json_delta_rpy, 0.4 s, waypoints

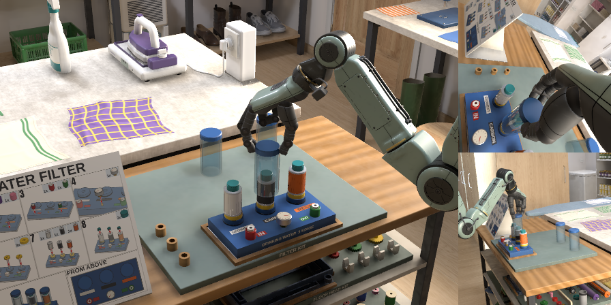R 493 243 225, 0 1 -100, 71 70 0, 50, tips 20 23 149, 31 92 150, 8 93 150, -13 51 67. Base. Camera -564 955 927, 75 -44 -49, -50 -87 0

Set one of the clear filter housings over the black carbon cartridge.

{"arm": {"position": {"x": 0.1, "y": -1.1, "z": -35.2}, "rotation": {"roll": 0.1, "pitch": -0.2, "yaw": 2.4}, "grip": 0.31, "thumb": {"thumb_x": 0.9, "thumb_y": 18.6, "thumb_z": -3.0}, "index": {"index_x": -0.9, "index_y": -9.5, "index_z": -1.2}, "middle": {"middle_x": 0.0, "middle_y": -9.5, "middle_z": -2.0}, "ring": {"ring_x": 0.0, "ring_y": 0.0, "ring_z": -0.1}}}
